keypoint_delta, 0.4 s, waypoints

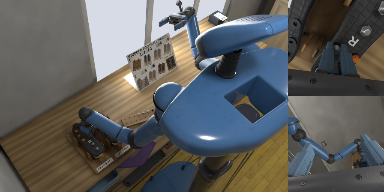R 173 943 1242, -64 -13 -76, -76 24 60, 94. L -271 1447 826, 0 100 0, -44 0 -90, 14. Base. Camera 2388, 3 79 61, 100 -4 0

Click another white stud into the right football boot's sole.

R499500500 L500516502503500509490501483 B500500500
